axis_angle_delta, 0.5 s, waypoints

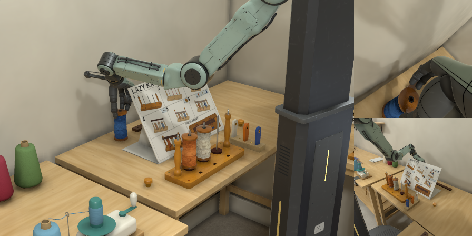R 673 218 126, 0 0 -100, 55 -84 0, 68, tips 19 12 149, 30 100 150, 9 100 150, -14 49 80. Base. Camera -1177 1345 1013, 73 -56 -39, -60 -80 1

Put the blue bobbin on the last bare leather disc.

position: -0.1 0.0 -2.8; rotation: 0.78 -0.63 -0.04 0.5; gripper: 6.8; thumb: 0.0 0.0 0.0; index: 0.0 0.0 0.0; middle: 0.0 0.0 0.0; ring: 0.0 0.0 0.0
base: 0.0 0.0 0.0
